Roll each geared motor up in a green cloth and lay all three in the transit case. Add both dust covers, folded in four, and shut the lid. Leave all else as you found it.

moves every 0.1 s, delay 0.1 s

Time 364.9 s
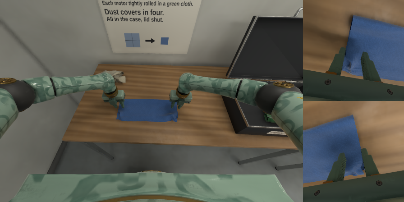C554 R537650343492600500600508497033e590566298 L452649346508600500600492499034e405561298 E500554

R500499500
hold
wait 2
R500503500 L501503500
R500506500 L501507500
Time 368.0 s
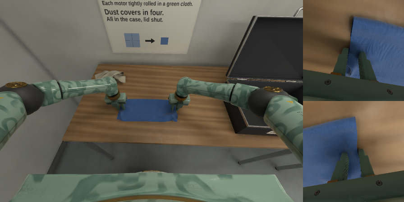C554 R536657344492600500600508500023e586570298 L453655346507600500600493500023e408565298 E500554

R497501500
R498502500500500501496 L503502499500500500496
R497502500 L503502499
R497501499500500500495 L503502500500500500496
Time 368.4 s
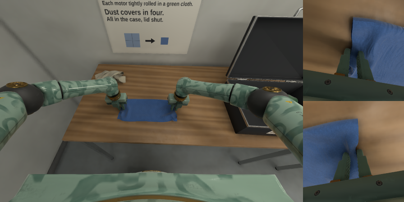C554 R535657344492600500600508500016e586570298 L454655346508600500600492500016e408565298 E500554

R497501499 L503502500
R498502500500500500497 L503502499500500499496
R498502500 L503502499
R498502500500500500497 L503503499500500500497
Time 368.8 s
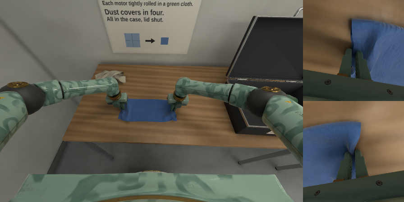C554 R534657344492600500600508500009e585570298 L455655347508600501600492500010e409565298 E500554

R497502500 L503503499
R498502500500500500497 L503503499499500500497
R498502500 L503503499
R498502500 L503504498
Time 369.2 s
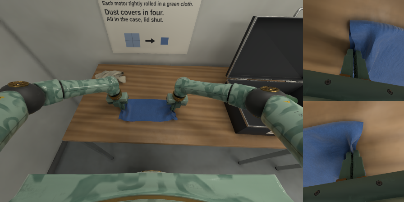C554 R533657344491600501600509500002e585570298 L456654347508600500600492500005e409565299 E500554

L502503498500500500500
hold
R500501499499500500504
hold
